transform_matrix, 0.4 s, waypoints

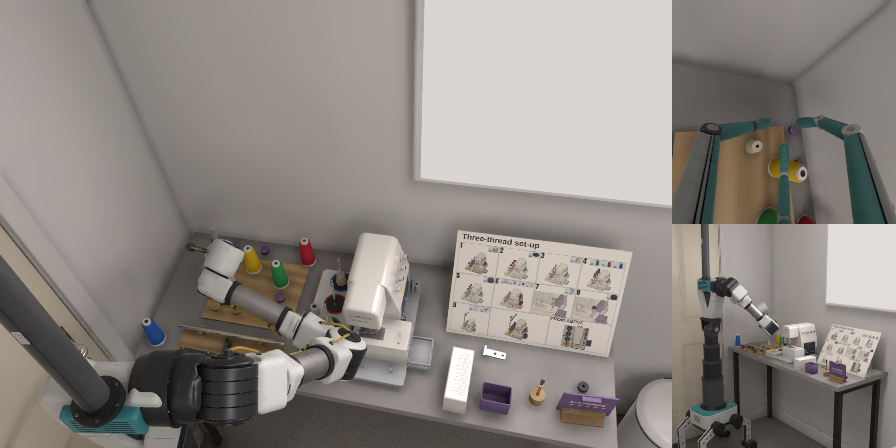R 619 20 897, 60 36 -72, 69 -68 24, 43, tips 0 -28 200, 24 14 200, -24 14 200. Base. Camera -418 -512 2281, 63 11 -77, 6 -99 -9
matrix: 0.403 0.693 0.598 0.619 0.637 -0.681 0.360 0.020 0.657 0.236 -0.716 0.897; gripper: 0.043; thumb: 0.000 -0.028 0.200; index: 0.024 0.014 0.200; middle: -0.024 0.014 0.200
base: 0.000 0.000 0.000

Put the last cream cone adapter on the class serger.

matrix: 0.769 0.600 0.218 0.652 0.586 -0.799 0.134 0.026 0.255 0.025 -0.967 0.868; gripper: 0.044; middle: -0.025 0.014 0.199
base: 0.000 0.001 0.000
